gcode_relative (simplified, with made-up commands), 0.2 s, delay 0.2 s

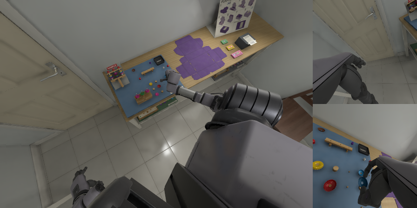R 359 -517 885, 0 0 -100, 55 -83 0, 14, tips 15 25 109, 22 64 110, 5 44 68, -11 41 61, -27 39 55. L 390 290 1015, 0 0 -100, -100 0 0, 96, tips 15 12 123, 26 -105 124, 5 -106 125, -16 -106 122, -40 -102 103. Base. Camera 187 -45 1710, 16 -27 -95, -86 -51 0

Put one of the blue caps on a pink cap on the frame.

T1 G91 G1 X16.7 Y33.0 Z25.6 A0.1 B0.2 C9.4 S10.6
